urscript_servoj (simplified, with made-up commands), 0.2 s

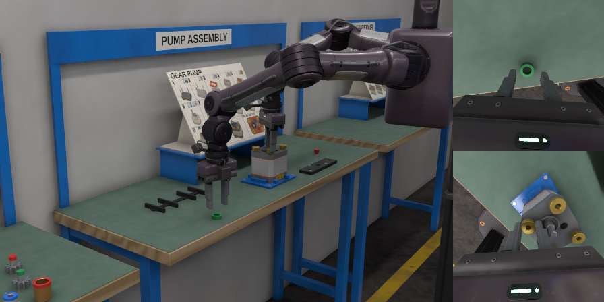R joints 103 -2 -114 73 -70 19 -60, 508 49 983, 0 0 -100, 72 -69 0, 24. L joints 98 53 -125 77 -63 11 -90, 523 406 899, 0 0 -100, -42 -91 0, 43. Torso joints 791. Base. Camera -177 1721 1444, 44 -86 -26, -89 -46 1
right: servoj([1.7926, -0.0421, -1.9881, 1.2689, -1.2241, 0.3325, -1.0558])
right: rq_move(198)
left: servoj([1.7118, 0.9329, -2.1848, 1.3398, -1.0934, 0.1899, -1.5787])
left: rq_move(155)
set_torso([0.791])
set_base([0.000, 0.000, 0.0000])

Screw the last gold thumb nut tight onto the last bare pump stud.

right: servoj([1.7643, -0.0298, -1.9496, 1.2558, -1.2536, 0.3035, -0.5751])
right: rq_move(255)
left: servoj([1.7091, 0.9317, -2.1851, 1.3379, -1.0911, 0.1901, -1.5789])
set_torso([0.792])
set_base([0.000, 0.000, -0.0002])
